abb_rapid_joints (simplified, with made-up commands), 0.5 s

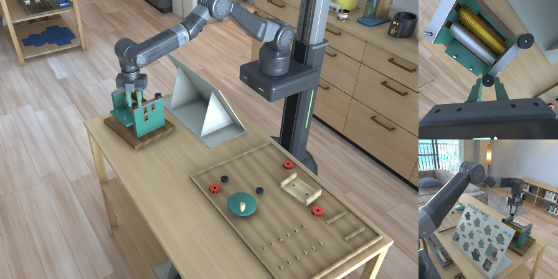R joints -7 65 35 0 80 132, 781 27 186, 0 1 -100, -82 58 0, 27. Torso joints 491. Base. Camera 1239 1306 1073, -41 -66 -63, -85 53 0
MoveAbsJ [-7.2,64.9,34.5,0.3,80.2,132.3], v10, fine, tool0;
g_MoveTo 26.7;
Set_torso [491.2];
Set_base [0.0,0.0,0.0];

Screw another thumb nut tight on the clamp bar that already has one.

MoveAbsJ [-7.1,65.3,33.9,-0.1,80.8,146.8], v10, fine, tool0;
g_MoveTo 16.8;
Set_base [-0.1,-0.1,0.0];
